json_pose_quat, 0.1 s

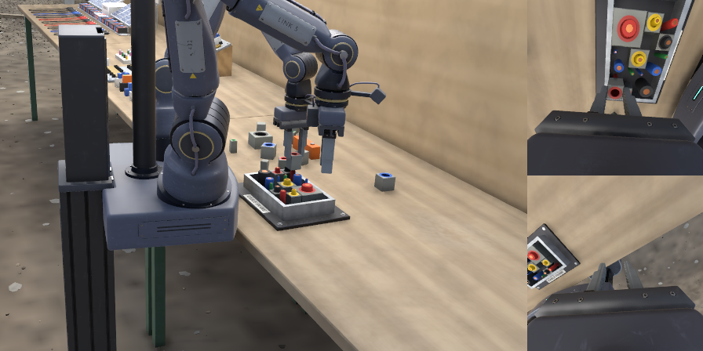R 290 -322 1083, 0 0 -100, -30 -95 0, 33. L 366 88 962, 0 0 -100, -99 -17 0, 28. Base. Camera -195 -1515 1534, 27 90 -35, 96 -27 5
{"right": {"position": [0.290, -0.322, 1.083], "rotation": [0.001, -0.988, 0.151, -0.001], "gripper": 0.033}, "left": {"position": [0.366, 0.088, 0.962], "rotation": [0.002, -0.765, 0.644, 0.001], "gripper": 0.028}, "base": [0.000, 0.000, 0.000]}

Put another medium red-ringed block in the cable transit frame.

{"left": {"position": [0.366, 0.089, 0.958], "gripper": 0.018}}
